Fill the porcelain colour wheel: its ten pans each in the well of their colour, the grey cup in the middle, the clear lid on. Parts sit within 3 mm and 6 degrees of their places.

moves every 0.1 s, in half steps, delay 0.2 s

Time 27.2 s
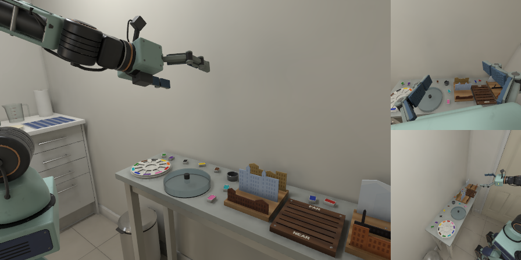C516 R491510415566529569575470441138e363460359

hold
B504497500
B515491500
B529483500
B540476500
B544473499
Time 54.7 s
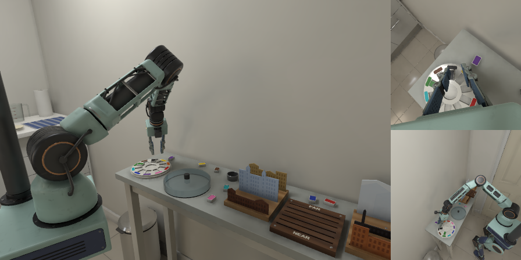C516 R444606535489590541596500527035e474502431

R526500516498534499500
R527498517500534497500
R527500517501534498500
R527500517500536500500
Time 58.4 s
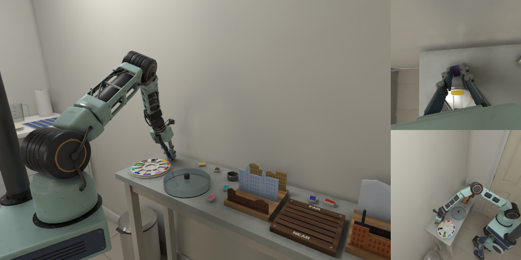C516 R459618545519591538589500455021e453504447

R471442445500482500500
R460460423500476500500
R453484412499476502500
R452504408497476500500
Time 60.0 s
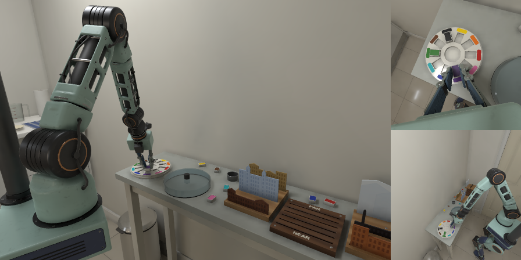C516 R437611501501590543600500496021e438473426

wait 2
R500502500
R498506499
R498510499
R498510499e511508506
R500510500e513508506
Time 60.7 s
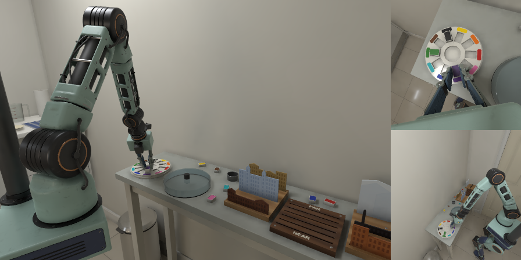C516 R437612501502591542600500496021e438474426

R500510500e520510504
R502510501e523512504
R500510500e520510504
Re512506502
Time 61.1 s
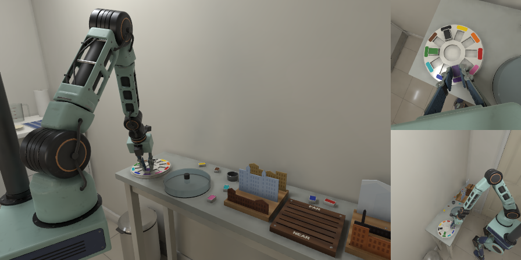C516 R437615501502590543600500496021e441475427

hold
hold
hold
R500504500500500500513
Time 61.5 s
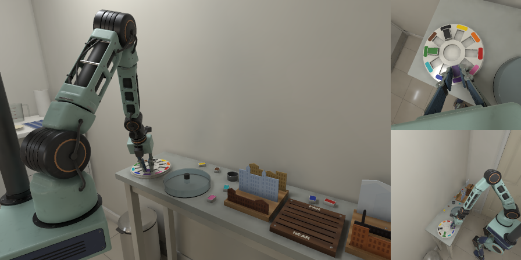C516 R437615501502590543600500496021e444476427

hold
hold
hold
R500496500497500500500
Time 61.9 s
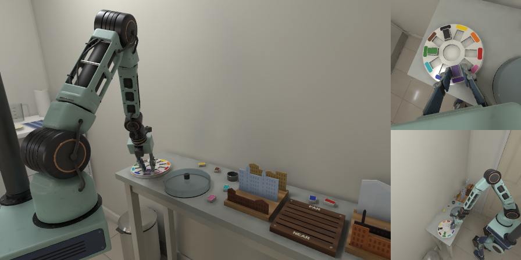C516 R437615501502590543600500496034e444477427

R503484500
R502470504501502498500e426476496
R513462503e411476491
R541452503500504500500
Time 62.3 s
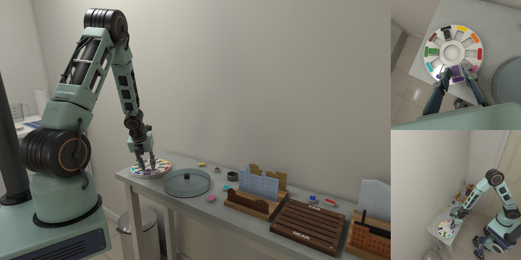C516 R437613501502591542600500496035e438474427

R573450503500508500500
R596468504500510500500
R606494504500510500500
R609504507500510500500
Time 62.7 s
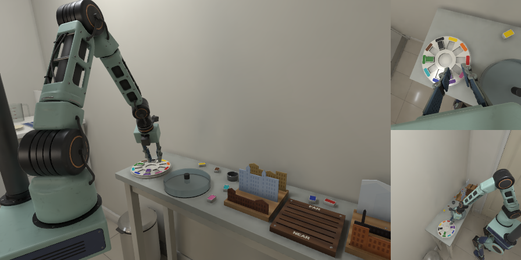C516 R448603502503590543600500492035e423470425

R610504505501510498500
R608504504501510498500
R608506504501510498500
R604506506501510498500
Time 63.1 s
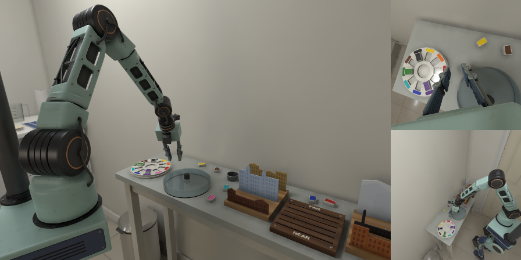C516 R472604503506590542599500485035e430474428

R604506506501510498500
R607504506501510498500
R604506506500510500500
R603508505501510498500
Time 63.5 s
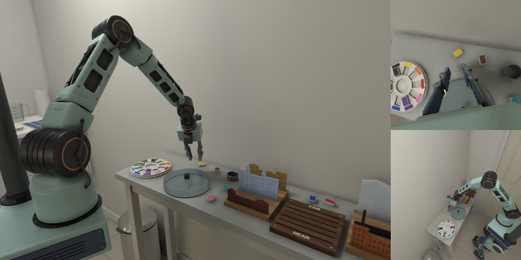C516 R495605505509590542598500478035e440480433

R584512505501508498500
R560518503501506498500
R530522501501504498500
R512514502
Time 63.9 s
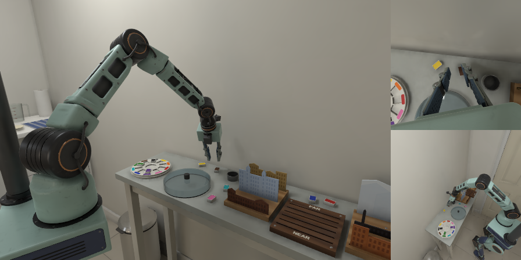C516 R515607506512590541596500472035e449489438

hold
hold
hold
hold
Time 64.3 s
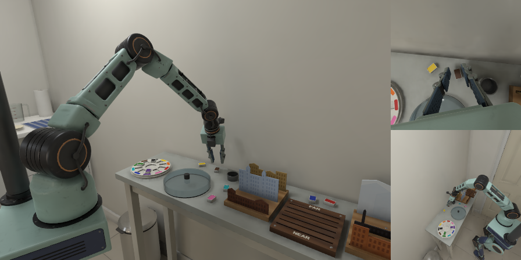C516 R518610506513590541596500470035e452492439

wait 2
R498512499500502500500
R497524497
R497532497
R500532497
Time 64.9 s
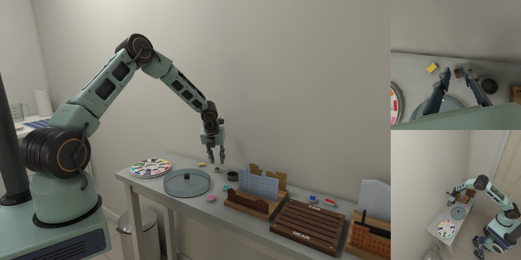C516 R518612506513590541595500470035e452492439

R498526499
R500518500
R500510500
hold
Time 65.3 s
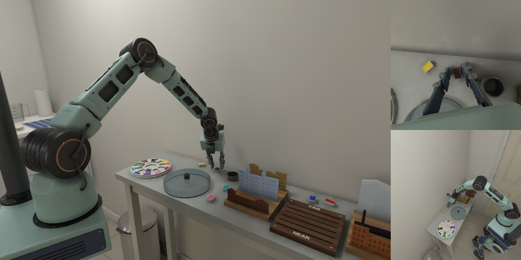C516 R517618506513590541595500469035e455495440

hold
R500500500500502500482
hold
hold
hold
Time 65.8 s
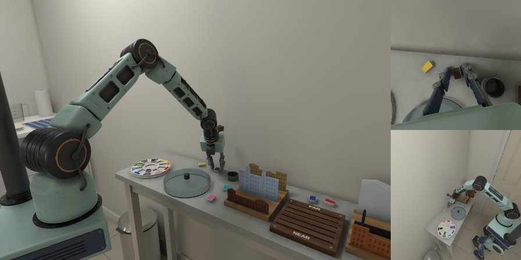C516 R518618506514590541595500469034e455495441

hold
hold
R500496500500498500493
R497476500500498500504
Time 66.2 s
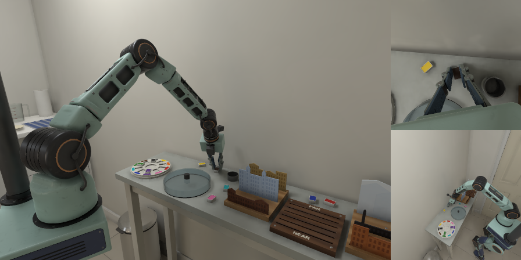C516 R518618506514590541595500469021e455495441

R490456502500496500500
R463448511500488500500
R435454519499478502500
R414470525499474502500
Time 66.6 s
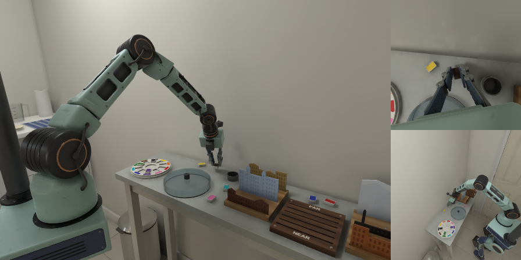C516 R516612506513590542596500471021e453493439

R405484527500472500500e463478498
R403494529500472500500
R402496531499472502500
R403496529500472500500
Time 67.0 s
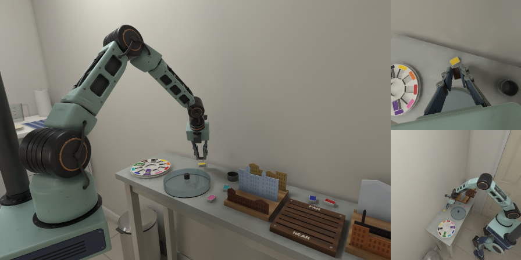C516 R497606511504590543600500491021e445486437

R402498528500472500500
R400496529499472502500
R402496528499470502500
R402496528502472501500
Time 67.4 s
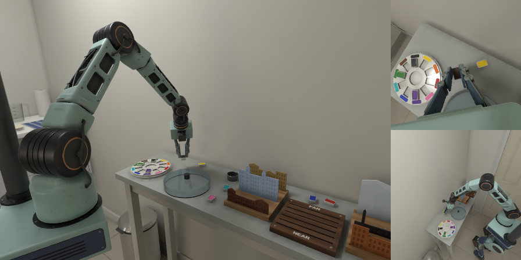C516 R475606517495590543599500512021e438483437

R405498527502472501500
R402498528500472500500
R403498529500472500500
R405498527500472500500
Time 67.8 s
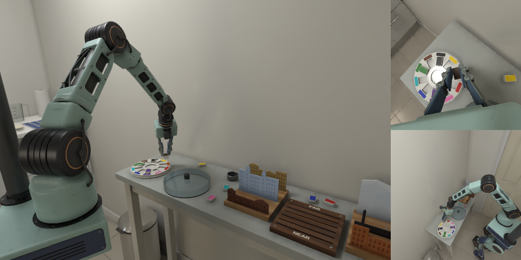C516 R453605523486590541594500534021e433482438

R411502525500474503500
R431518518500480503500
R459530512502486501500
R482530506
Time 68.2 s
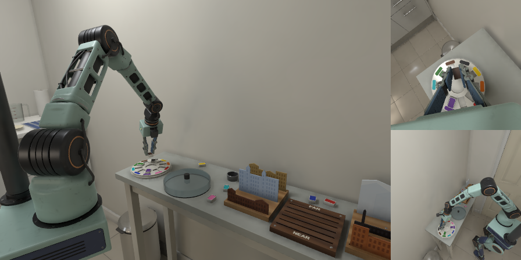C516 R433605529477590537586500552021e426484441

R496522502500498500500
R500512500
hold
R500500500
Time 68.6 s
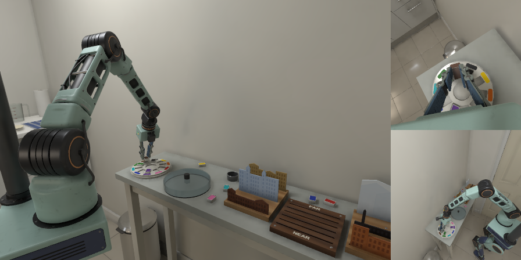C516 R429611530475590536583500556021e427487444

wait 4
R498502499
R497504497500502500500
R500508497
R500510500
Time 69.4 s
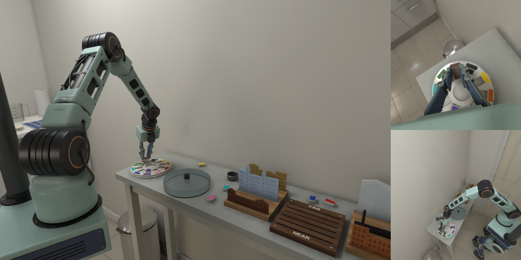C516 R429612530476590536583500556021e427488444

R500512500
R500510500
R501510498
R501510498
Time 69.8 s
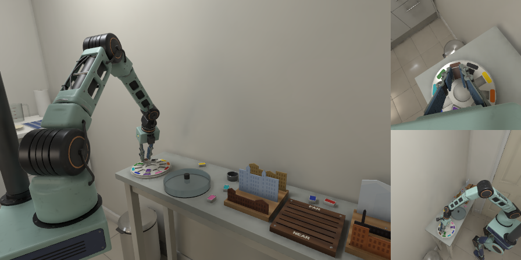C516 R429614530476590536583500555021e427489445

hold
R500502500
hold
hold
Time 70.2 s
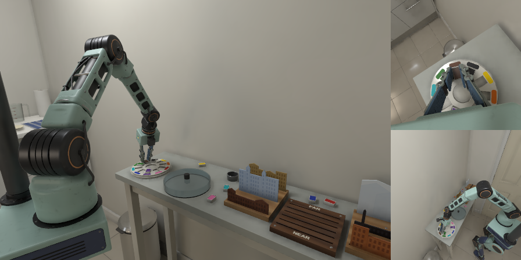C516 R429615529476590536583500555021e428490445

R500500500500500500510
R500500500500500500505
hold
hold
R500498500
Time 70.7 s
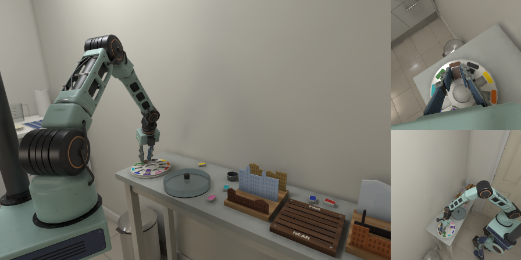C516 R429615529476590536583500555027e428490445

R504478498500502500500
R513458490501506498500
R538454469503512500500
R562466450502518501500
R580480441502520501500
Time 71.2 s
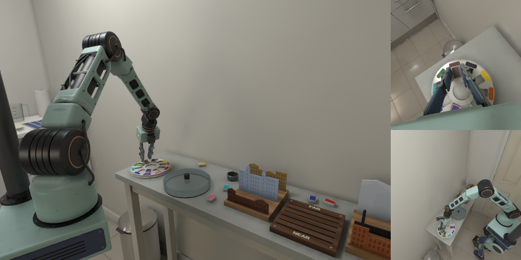C516 R430611528477590537585500553027e427486443

R584492437502522501500
R585496435502522501500e535476464
R585496435502522501500e531480466
R585496435502522501500
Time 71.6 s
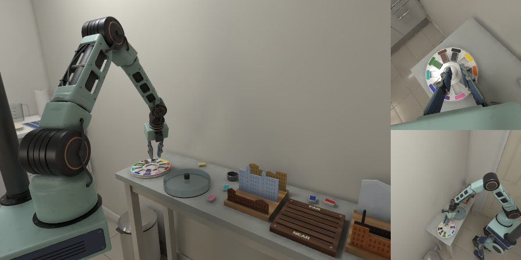C516 R446606516482589542592499540027e434478433

R583496434502522501500
R586494434502522501500
R585496435503522500500
R585496435503522500500
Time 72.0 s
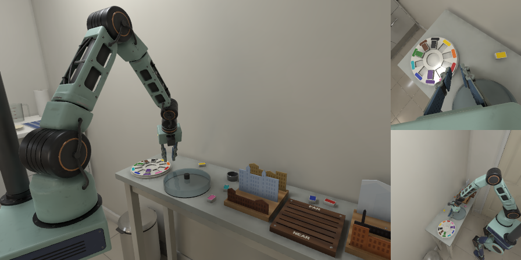C516 R465605502489588546597500524027e441474425

R582496435502522501500
R582494435500522500500
R583496434501522498500
R584496437503522500500
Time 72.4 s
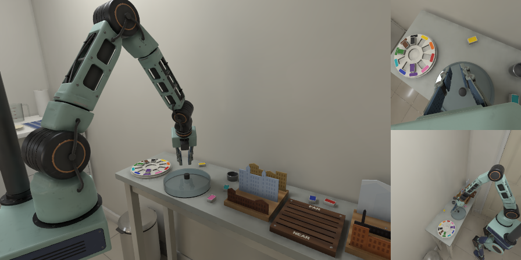C516 R484603488496587549600500507027e448472418

R585496435503522500500e521502484
R582498435501522498500e520502485
R584500437501524498500e527506483
R578512440503522500500e534514487
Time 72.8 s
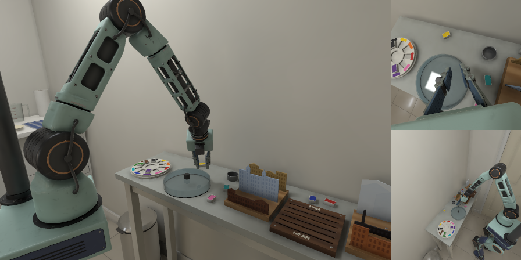C516 R502602474505586551600500491027e454472412

R569526448503520500500
R544536466501514498500
R518534484
R504522495498502499500
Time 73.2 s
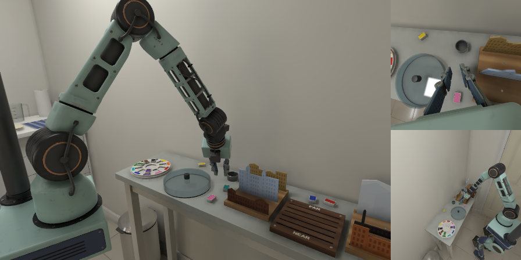C516 R519605461513585551597501474027e461474410

R502508501
hold
R500500500
hold
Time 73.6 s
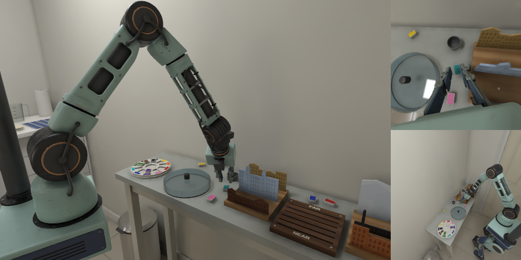C516 R522610459515585551596500472027e465477410

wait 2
R500512500500500500508
R500524503
R502528501
R500528500
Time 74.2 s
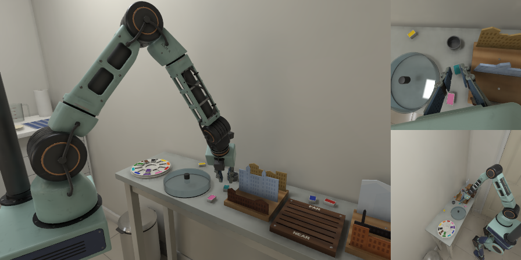C516 R522611459515585551596500472029e466478411

R500524500
R500518500
R500510500
hold
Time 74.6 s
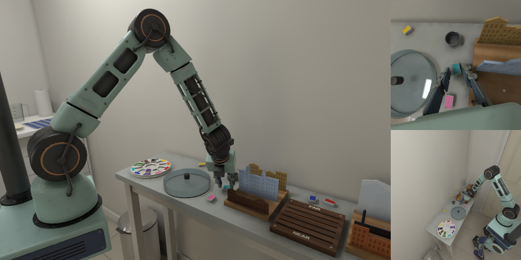C516 R522617460515585551596500472035e469481412

hold
R498500499500500500482
hold
R500500500
hold
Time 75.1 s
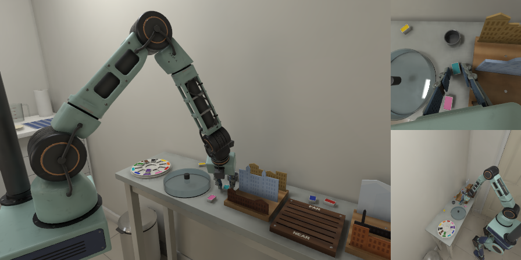C516 R522618460515585551596500472034e470482413

hold
hold
R500496500500502500493
R499476502500502500504
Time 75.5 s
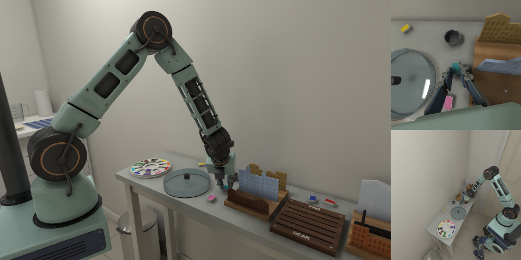C516 R522618460515585551596500472022e470482413

R495450503500502500500
R480428509500508500500
R462422521500516500500
R438436534500520500500
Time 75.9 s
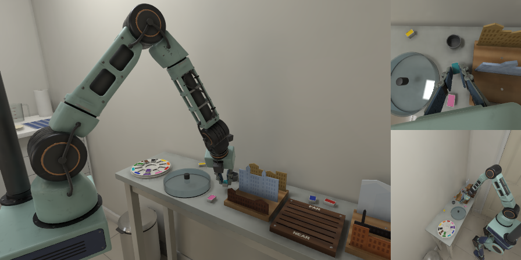C516 R521610460516585550595500469021e466478411

R421456546500522500500
R412478549500524500500
R409492547502526501500
R417502540500522503500
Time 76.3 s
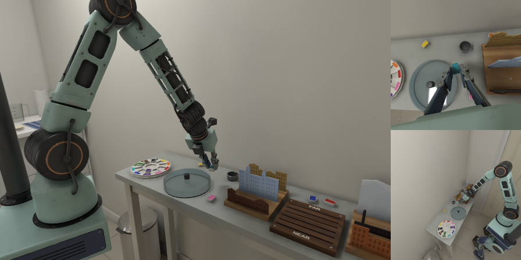C516 R507598468525585547589499454021e450467407

R427508538499518502500
R433508538500518500500
R430506538500520500500
R430504538500520500500
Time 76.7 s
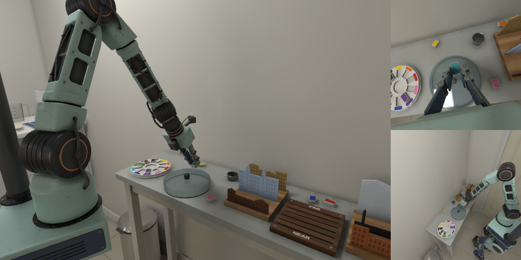C516 R489599477531585542580500441021e435465413

R422506541500520500500
R410506550500522500500
R405506552501524498500
R403508552501526498500e411528520
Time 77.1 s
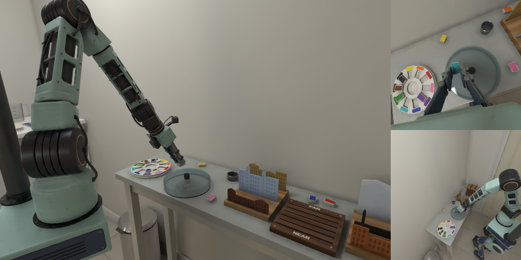C516 R473600485537585537570500429021e415468421

R405508552500524500500e446522515
R407508553500524500500e469520516
R404508550502526501500e483520520
R407508550502526501500e492522525
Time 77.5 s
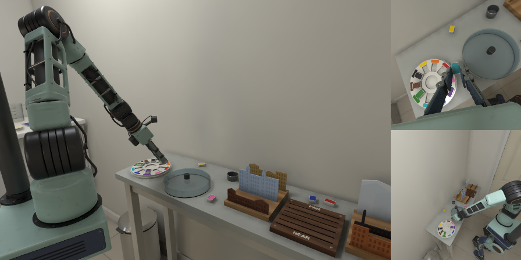C516 R452601496544585529555500417021e396474426

R408510548502524501500e499528533
R408512548502524501500e499534538
R423520540500522500500e497540541
R446532528499516502500e498540540
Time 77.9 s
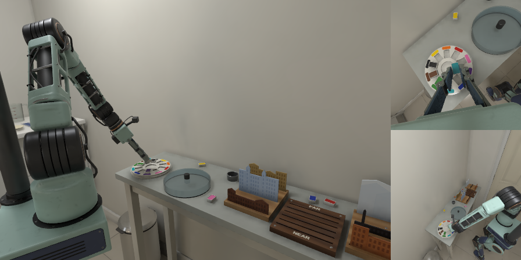C516 R431603507549585520538500407021e393479431

R472536515500508503500e496532530
R489528507502502501500e494520516
R498518499
R500508500
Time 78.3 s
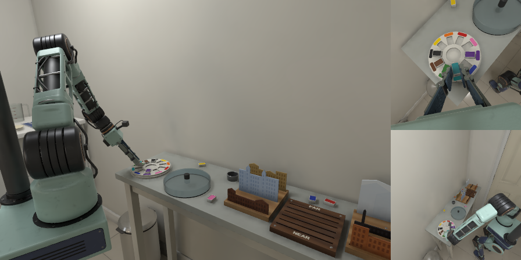C516 R421610512551585514528499404021e392488440

hold
hold
hold
hold
hold
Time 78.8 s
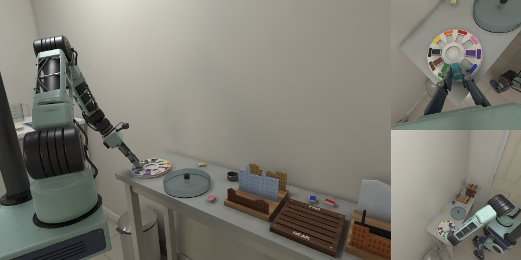C516 R421611512551585515528500404021e391489441

R501506498500502500500
R500510497
R500512500
R500512500
R500512500
R500512500
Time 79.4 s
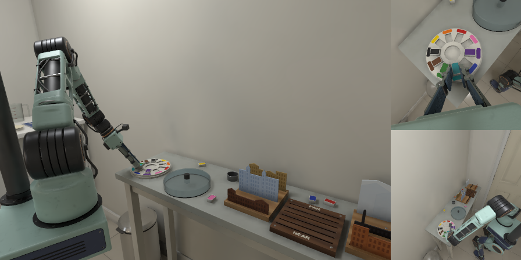C516 R421613512551585514527500404021e391490441

hold
hold
hold
R500502500500500500510
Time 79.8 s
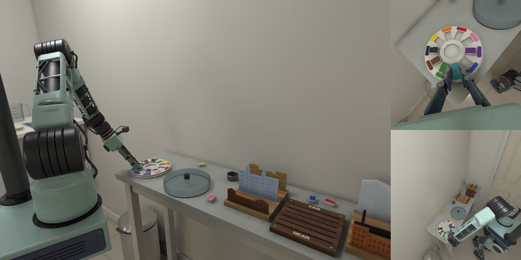C516 R420615512551585515527500404021e390491442

R500502500500500500505
hold
hold
R503488500
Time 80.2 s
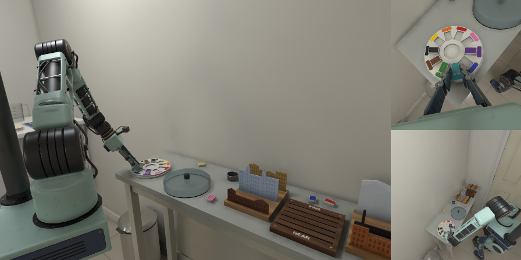C516 R420615512551585514527500404027e391491442

R507468501
R529458503500502500500
R562464507499504502500
R588482510499504504500
